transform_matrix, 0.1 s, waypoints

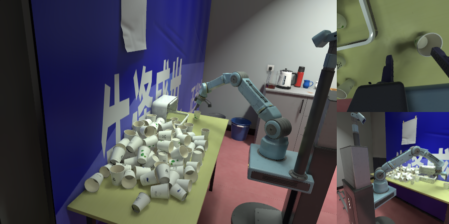R 630 -401 122, 34 0 -94, 0 -100 0, 72. Base. Camera 270 1438 743, 29 -90 -34, -94 -33 6
matrix: 0.941 -0.005 0.339 0.630 -0.006 -1.000 0.002 -0.401 0.339 -0.003 -0.941 0.122; gripper: 0.072
base: 0.000 0.000 0.000

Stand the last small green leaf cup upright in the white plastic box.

matrix: 0.940 -0.004 0.340 0.619 -0.004 -1.000 0.001 -0.440 0.340 -0.002 -0.940 0.122
